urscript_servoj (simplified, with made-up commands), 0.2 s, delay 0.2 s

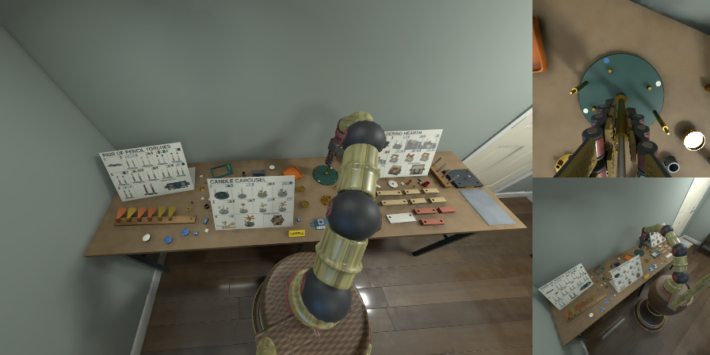R joints 40 41 26 57 1 55 -47, 598 -479 123, 1 0 -100, 11 -99 0, 11. Torso joints 273. Base. Camera 50 157 938, 57 -22 -79, -36 -93 0
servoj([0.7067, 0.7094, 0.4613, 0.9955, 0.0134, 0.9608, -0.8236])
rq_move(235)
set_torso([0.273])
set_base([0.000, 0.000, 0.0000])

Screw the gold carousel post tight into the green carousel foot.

servoj([0.7074, 0.7075, 0.4580, 1.0017, 0.0127, 0.9613, 0.0606])
rq_move(254)
set_base([0.000, 0.000, -0.0002])
